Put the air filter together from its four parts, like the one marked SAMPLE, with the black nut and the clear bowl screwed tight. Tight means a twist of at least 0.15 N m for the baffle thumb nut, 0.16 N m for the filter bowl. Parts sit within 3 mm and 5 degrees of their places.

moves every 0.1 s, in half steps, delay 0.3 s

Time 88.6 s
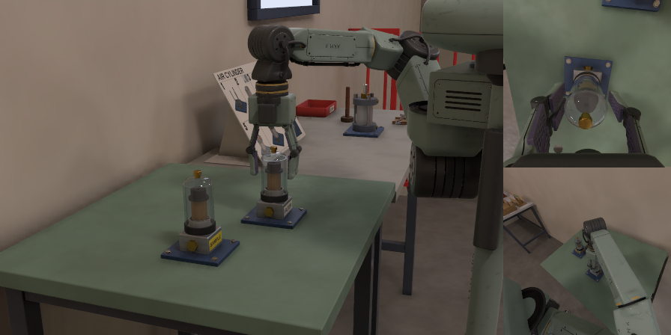C516 R510578532500600500404500528067e588530575

R500430500e494472485
R500448500e495480489
R500468500
R500486500
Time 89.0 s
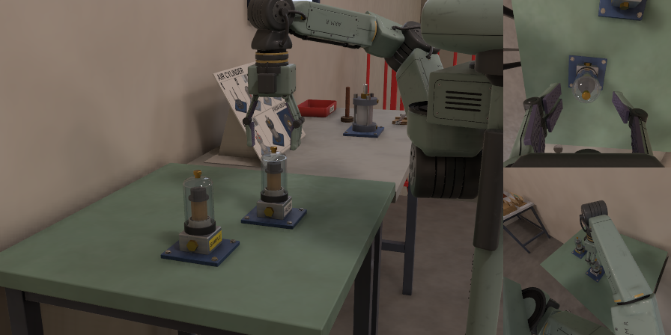C516 R510563532500600500404500528078e588525573

hold
hold
hold
hold
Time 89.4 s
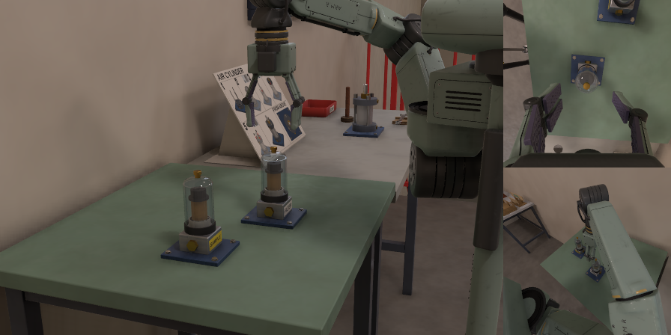C516 R510554532500600500404500528078e587522571

hold
hold
hold
hold
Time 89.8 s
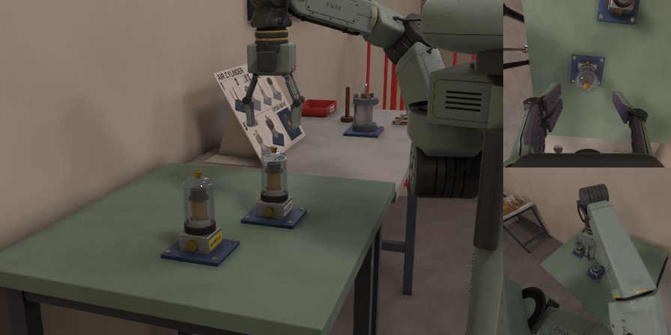C516 R510554532500600500404500528078e587522571

hold
hold
hold
hold
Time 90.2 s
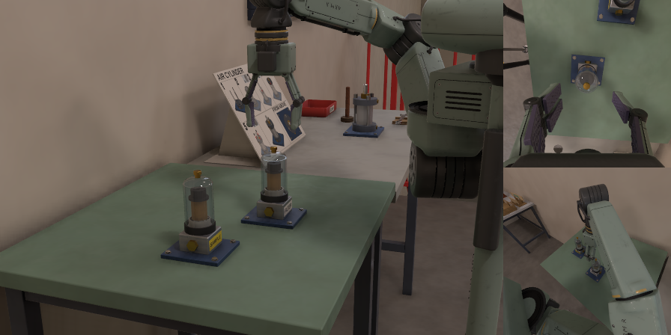C516 R510554532500600500404500528078e587522571

done
